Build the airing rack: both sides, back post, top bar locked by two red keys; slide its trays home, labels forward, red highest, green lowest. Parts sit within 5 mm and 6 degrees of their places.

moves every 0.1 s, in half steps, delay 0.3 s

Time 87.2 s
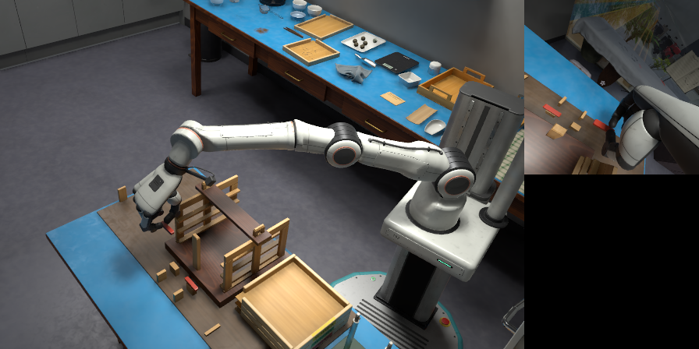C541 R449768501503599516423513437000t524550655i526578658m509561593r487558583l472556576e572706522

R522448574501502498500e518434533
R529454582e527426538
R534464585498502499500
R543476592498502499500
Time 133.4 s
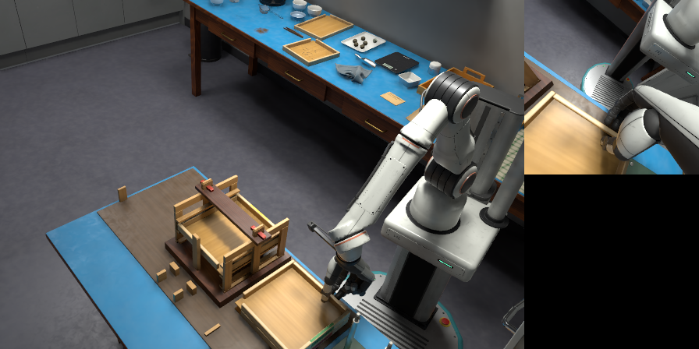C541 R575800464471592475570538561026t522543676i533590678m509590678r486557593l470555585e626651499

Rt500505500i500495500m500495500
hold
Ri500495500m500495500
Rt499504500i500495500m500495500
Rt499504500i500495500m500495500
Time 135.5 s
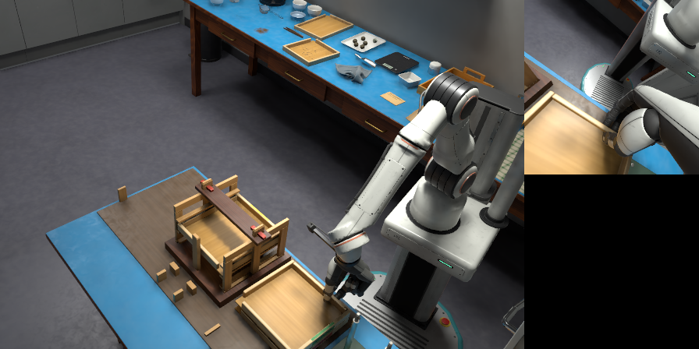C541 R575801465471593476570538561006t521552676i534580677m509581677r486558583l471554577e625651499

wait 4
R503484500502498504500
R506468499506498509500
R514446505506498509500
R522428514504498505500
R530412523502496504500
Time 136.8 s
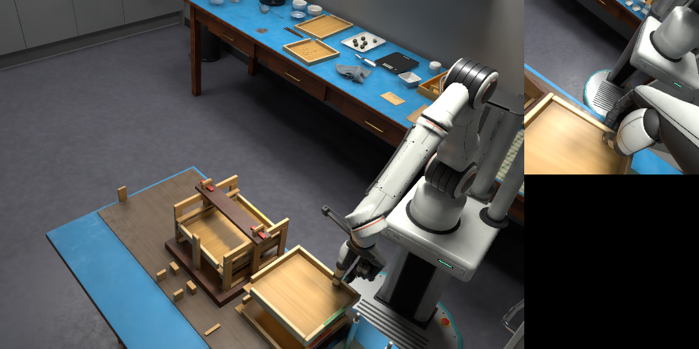C541 R581779469468592478565539566006t522552676i534580677m508580677r486558583l471554577e643643512

R510404553502482501500
R499408564502478501500
R488420576502476501500
R477432585502476501500
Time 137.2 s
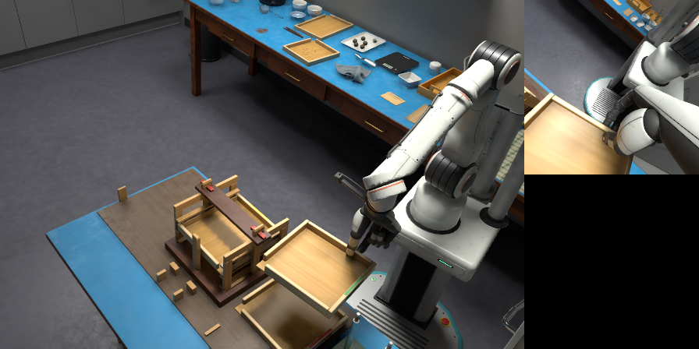C541 R586757479471592473556539573006t522552676i534579677m508580677r486558583l471554577e660640528

R469446592502474501500
R464460598503474502500
R462472604503474502500
R463484607503474502500
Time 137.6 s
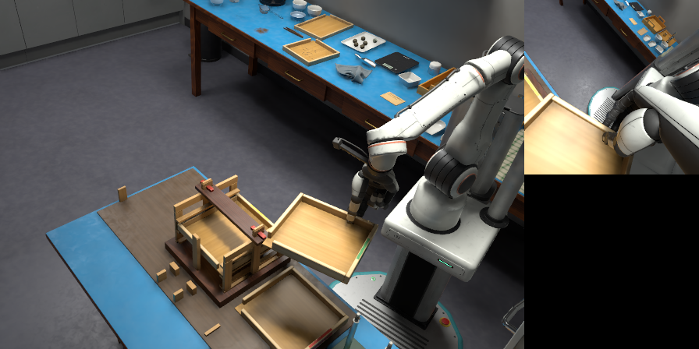C541 R582742497477592468541539582006t522552676i534580677m508580677r486558583l471554577e674642535

R463492612503476502500
R469500609503478502500
R469506612502478504500
R471512608502478504500
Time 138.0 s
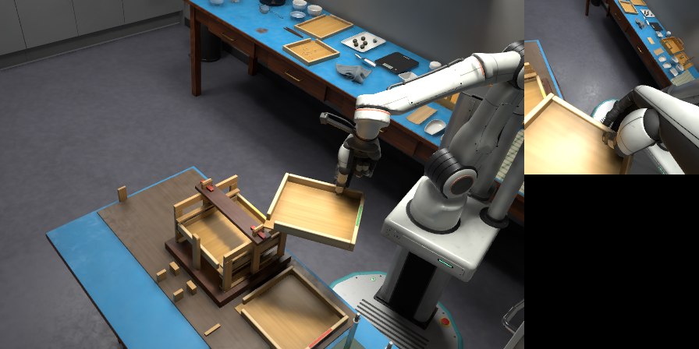C541 R575739519484592464524539589006t522552676i534579677m508580677r486558583l471554577e680643531

R473516610503478502500
R476520612503478502500
R479524609503478502500
R478530606503478502500
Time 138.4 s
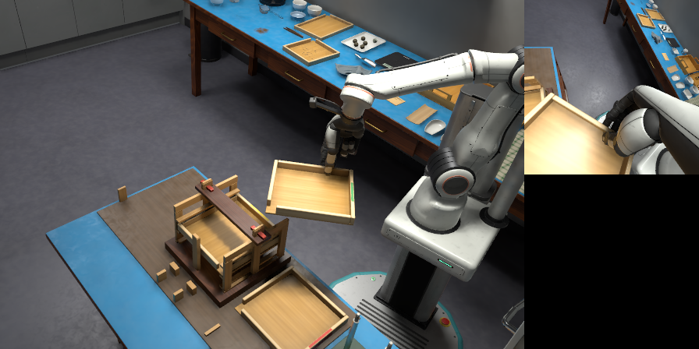C541 R569741543490592462507539592006t522552676i534579677m508580677r486558583l471554577e676642524

R478538603503476502500
R477548600502474504500
R476558592502472504500
R471570583503470502500
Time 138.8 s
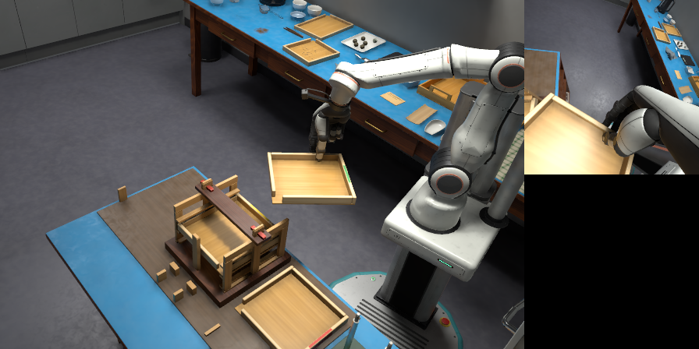C541 R564748566497592461490539592006t522552676i534579677m508580677r486558583l471554577e663640524

R464580568503466502500
R457588548502464504500
R452594527502464504500
R445596506502464504500
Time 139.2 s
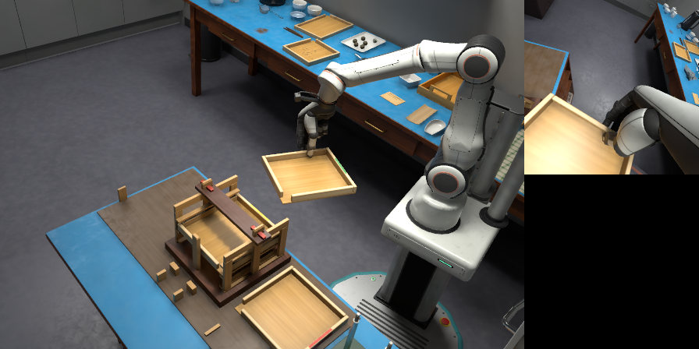C541 R558763584507592461468539586006t522552676i534580677m508580677r486558583l471554577e646642534

R440590490502466504500
R440578483502470504500
R447564480500474503500
R459542482500482503500
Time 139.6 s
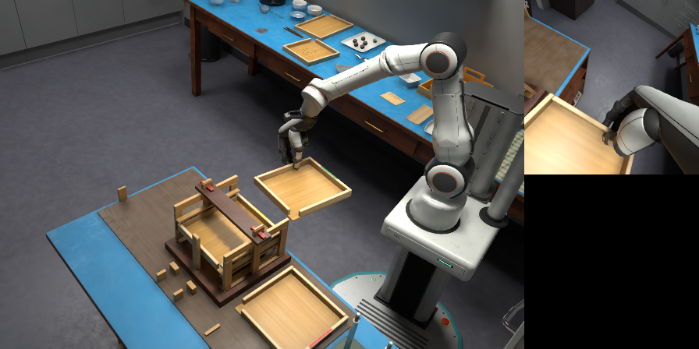C541 R546783587517592465445538574006t522552676i534580677m508580677r486558583l471554577e627648545

R471522486499490504500
R486506492
R498500496499500502500
R501500498
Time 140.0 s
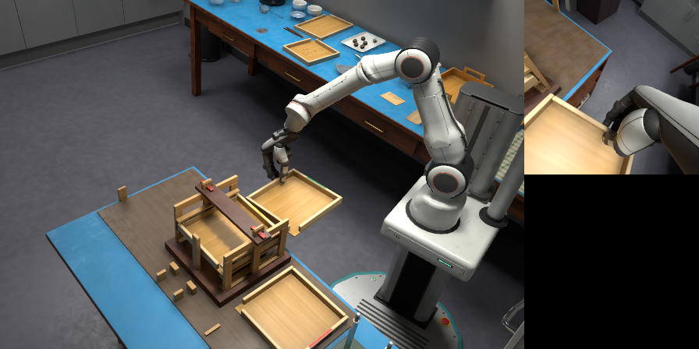C541 R537793583521593469434537566006t522552676i534580677m508580677r486558583l471554577e617654549

hold
hold
hold
hold
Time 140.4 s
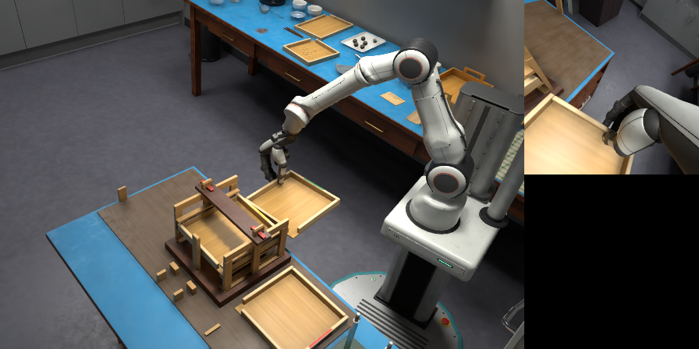C541 R536794583521593469434537566006t522552676i534579677m508580677r486558583l471554577e617654549

hold
hold
R501498496500502503500
R500496493504502505500
R500496490504502505500
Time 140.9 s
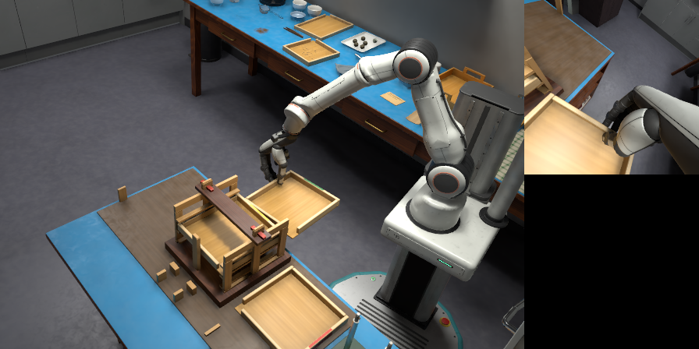C541 R536794583520593469434537566006t522552676i534579677m508580677r486558583l471554577e617654549

R499496492504502505500
R499498494
hold
hold
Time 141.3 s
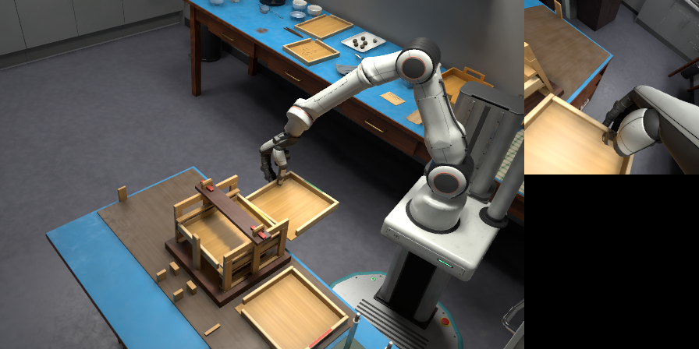C541 R536794582516595472434532568006t522552676i534579677m508580677r486558583l471554577e618653547

R501498498500500500500
R499498494
R494498491500500500500
R493498490
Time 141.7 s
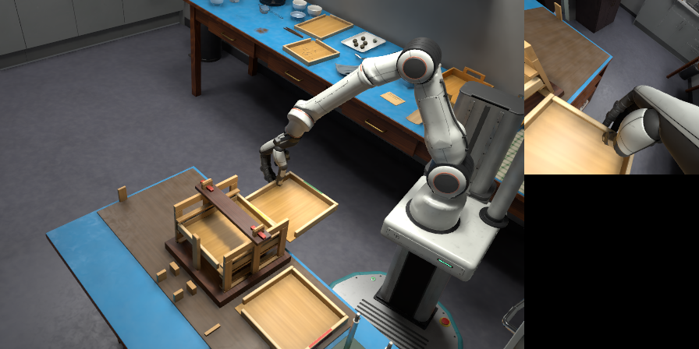C541 R536794582515595472434531568006t522552676i534579677m508580677r486558583l471554577e618652547

R492498491500502500500
R493498492
R494498491
R493498490
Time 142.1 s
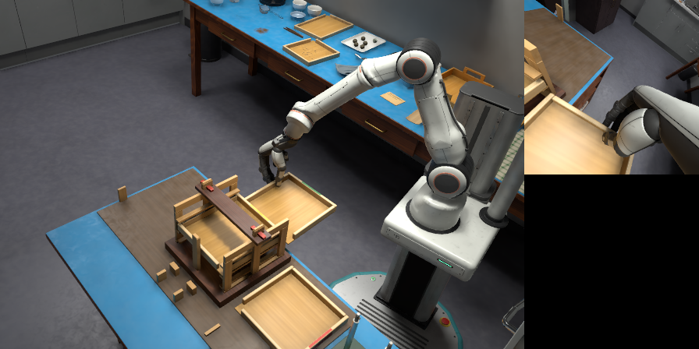C541 R534794580515595473434530569006t522552676i534579677m508580677r486558583l471554577e618653546

R492496491
R492496494
R492496497
R492498497500502500500
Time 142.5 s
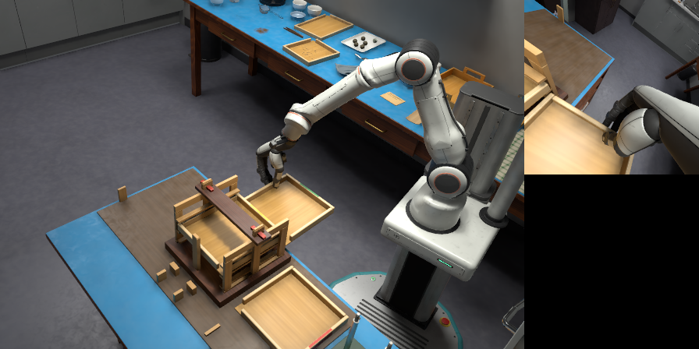C541 R532794578515595473434530569006t522552676i534579677m508580677r486558583l471554577e617653545

R493498492
R496498489498502499500
R496496489498502499500
hold
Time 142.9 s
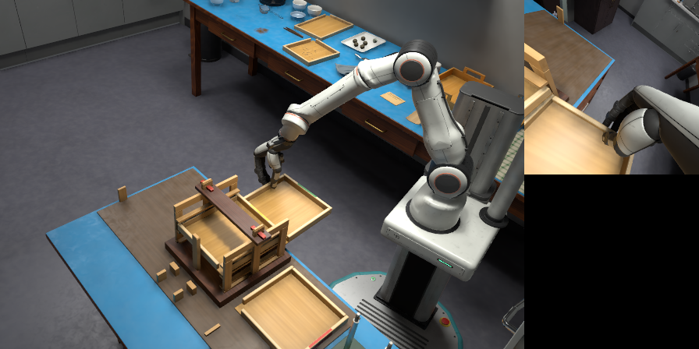C541 R530794578515595473435529570006t522552676i534579677m508580677r486558583l471554577e616654545

R501498496
hold
hold
R494498488497502500500
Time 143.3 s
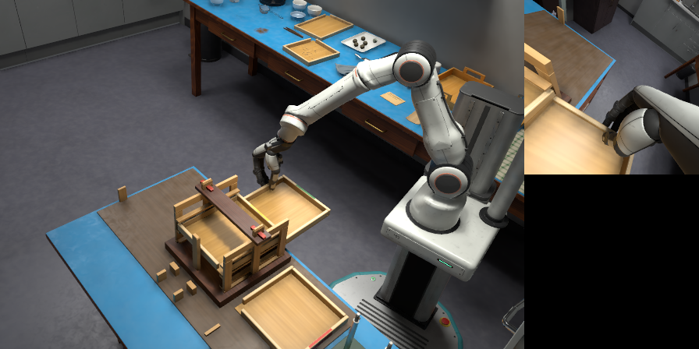C541 R529794576515595473435530570006t522552676i534579677m508580677r486558583l471554577e615654544

R482498477497504500500
R470498463499504502500
R462500454499504502500
R458500453
R457500458
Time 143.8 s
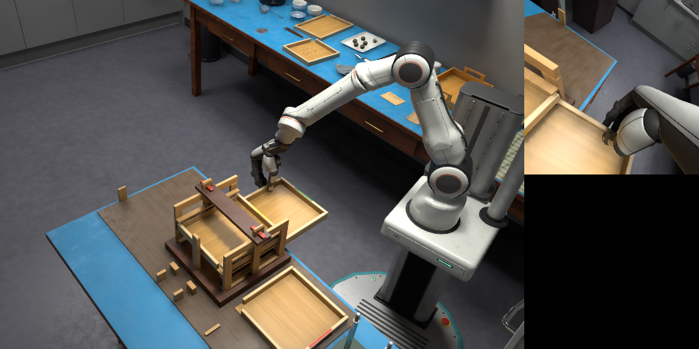C541 R525794572513595472437530572006t522552676i534579677m508580677r486558583l471554577e613654543

R465498466
R475498474
R488496486
hold
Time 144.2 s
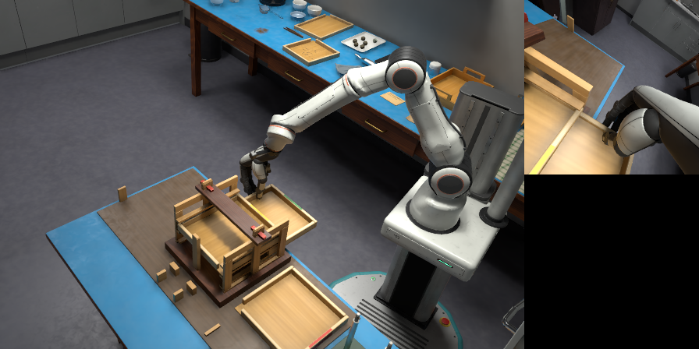C541 R516795562513595472438530572006t522552676i534579677m508580677r486558583l471554577e608657540

hold
hold
hold
R501498498
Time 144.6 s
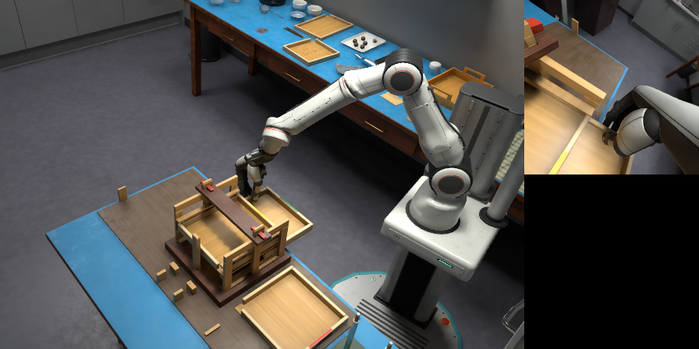C541 R514795561513595472437529572006t522552676i534579677m508580677r486558583l471554577e607658539

R498498496
R495498494498500499500
R492498491
R492498491500500497500
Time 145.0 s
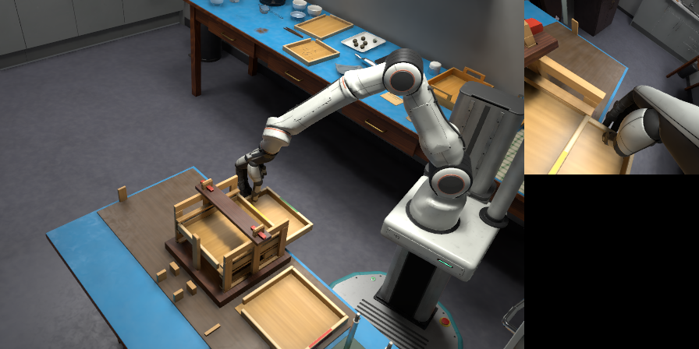C541 R514795560513595472437529572006t522552676i534579677m508580677r486558583l471554577e607658539

R492498491
R494498491
R494500491
R493500492
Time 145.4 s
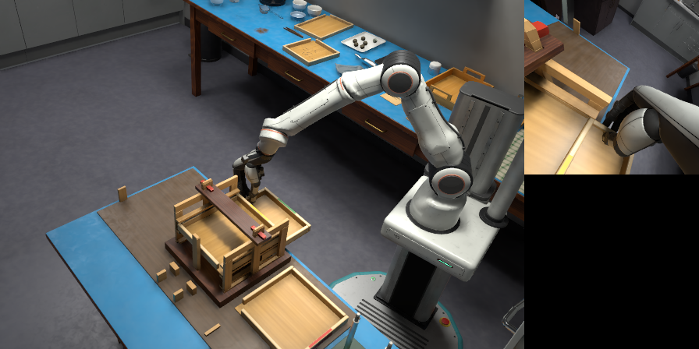C541 R512795559514595472438530572006t522552676i534579677m508580677r486558583l471554577e605659538

R493498492
R493498492
R493498492
R493500492
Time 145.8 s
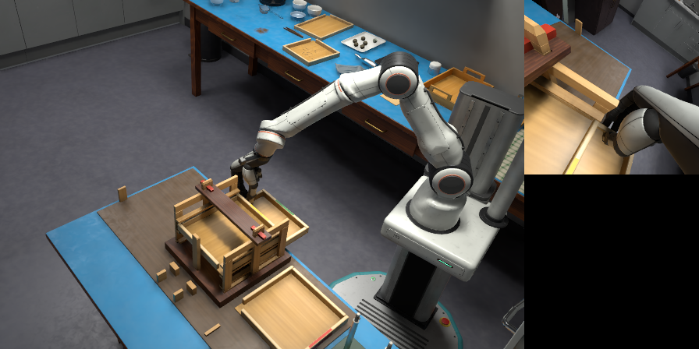C541 R510795557514595472438530572006t522552676i534579677m508580677r486558583l471554577e604660538

R496498495
hold
hold
R503498500500500500500t502521492i498490496m499490495l500500501
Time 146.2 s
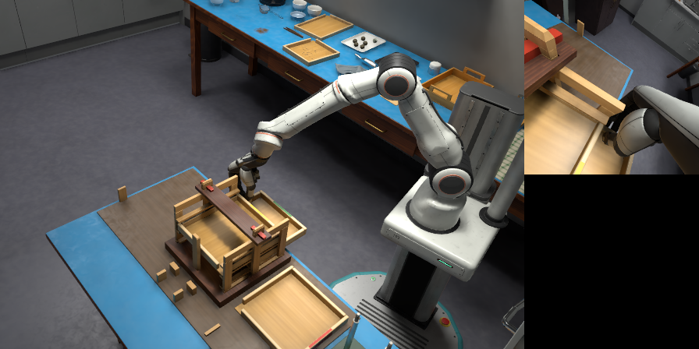C541 R509796556514595472438530572006t522552676i534579677m508580677r486558583l471554577e603660537

Rt500504499i500498499m500498499l500500501
Rt500499500i500501500m500501500l501500500
Rt500499500i500502500m500502500l501500500
Rt500499500i500502500m500502500
Rt500498500i500502500m500502500
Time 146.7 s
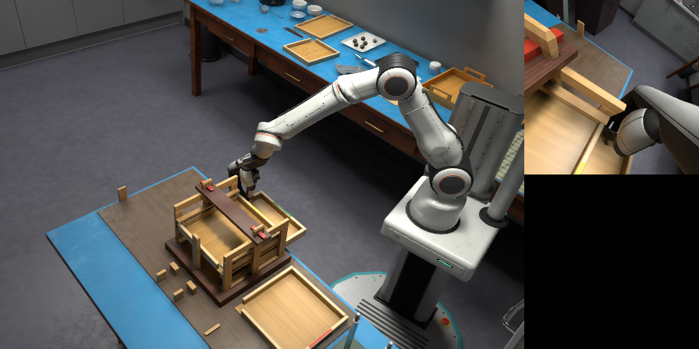C541 R509796556514595473438530572009t521550676i535580677m508581677r486558583l470554577e603660537

Rt500495500i500506500m500506500r500499503l500500502
Rt500495500r500499506
Ri499505500m501504500r500498505l500501506
Ri499502501r500498504
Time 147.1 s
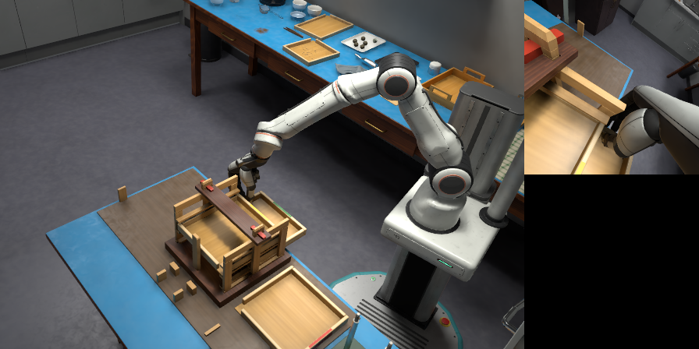C541 R509796556514595472438530572014t521548676i535583677m508584677r486558583l470554577e603660537

R503492500r500500503
R506476502r500500503l501501502
R515460506497504500500m500501501r500500503
R532452517490516497500r500500503l500500501
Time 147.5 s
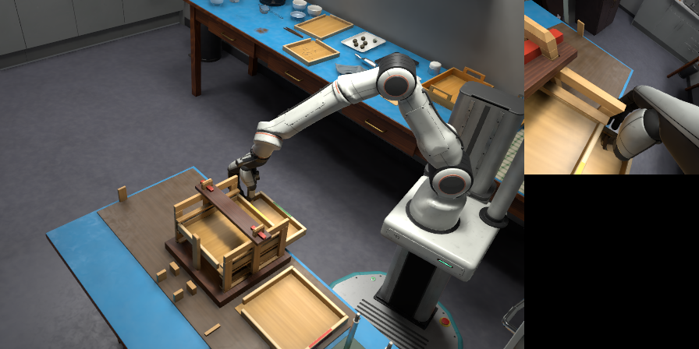C541 R509796556514595472438530572023t521544676i534589678m509589677r486556589l470555583e603660537

R552454524483526492500r499501502
R566464525480530490500
R574478521478534489500
R579494514478536489500
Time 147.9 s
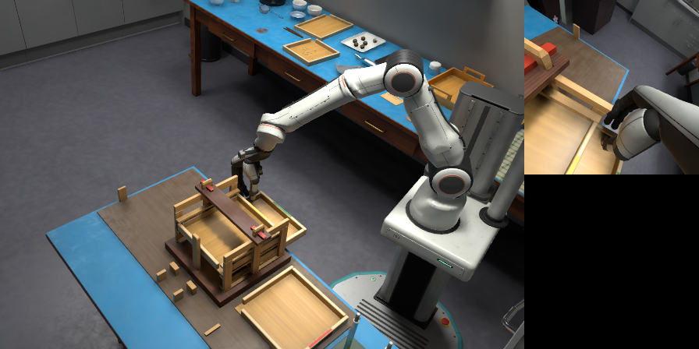C541 R513787558513593467444535576024t521544676i534589678m509590678r486556593l470555584e611655538

R580508510477536488500
R578522506477536488500
R573536502477536488500
R562552497477534488500
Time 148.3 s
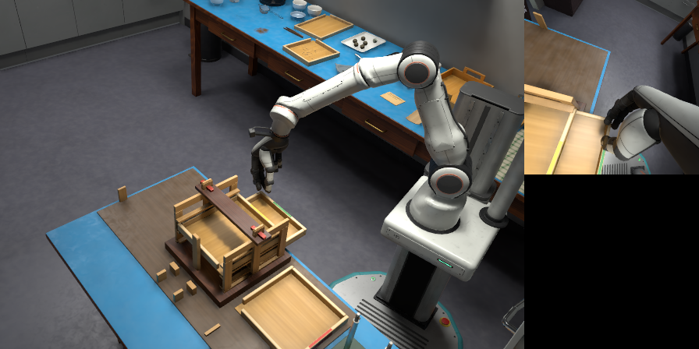C541 R529783561508586449468550580024t521544676i534589678m509590678r486557593l469555585e619651541

R544560491480532487500
R522562484484526491500
R498548479492516494500
R484524475
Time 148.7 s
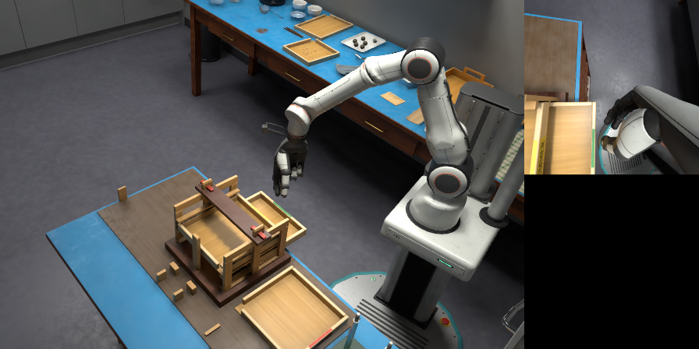C541 R543792561498575434494566575024t521544676i534589678m509590678r486557593l469555585e618653547

R476504475
R476498475
R475498476
R474498475
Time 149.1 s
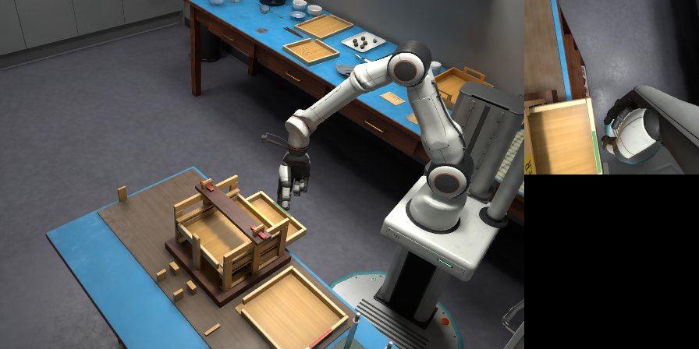C541 R541800556494571430504571571024t521544676i534589678m509590678r486557593l469555585e612656547

R474498475499500502500t501500501
R475498476
R480498480t501499501
R490498490
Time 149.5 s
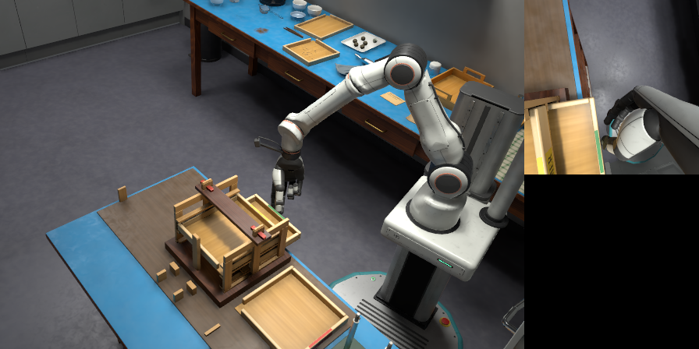C541 R536800551495571430504570571024t521544676i534589678m509590678r486557593l469555585e609658545

R498498496
hold
hold
hold
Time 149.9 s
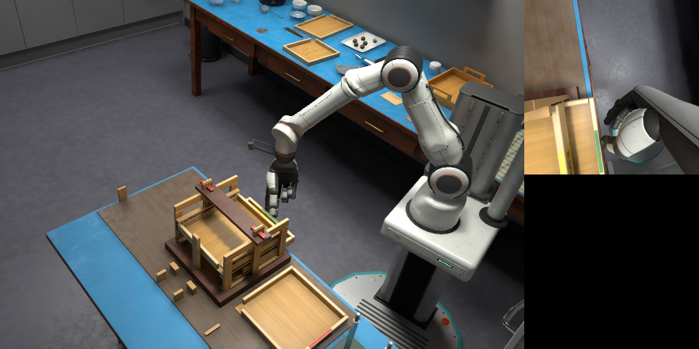C541 R532800548494571430504571571024t521544677i534589678m509590678r486557593l469555585e608658545

R503498500
R507498498501500498500
R509498494
R503498492
R496498492
R493498492
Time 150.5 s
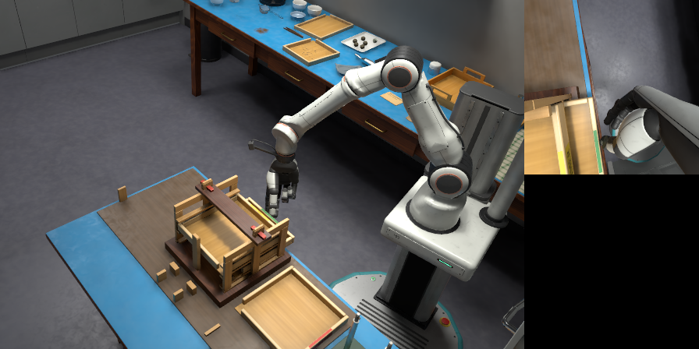C541 R533800548495571430504570571024t522544677i534589678m509590678r486557593l469555585e608658544

R492498491t500500499
R492498491
R493498492
R493498492t500499500
